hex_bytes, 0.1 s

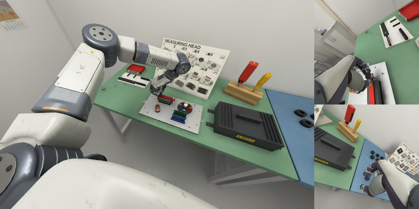R 554 320 62, 0 100 0, 57 0 82, 28, tips 15 26 125, 24 68 125, 7 68 125, -10 40 66, -21 40 59. L 6 434 473, 0 100 0, 100 0 -5, 17, tips 15 -31 124, 24 -62 125, 6 -63 125, -10 -40 63, -21 -39 57. Base. Head 23 49. Camera 507, 0 76 66, 100 0 0

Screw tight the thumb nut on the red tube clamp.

800800800800800800B668008008008008008008008008008008008008008008007FF8058018017FFA58FB68008008008038177FD8008008008018047F3800800800800800800800800
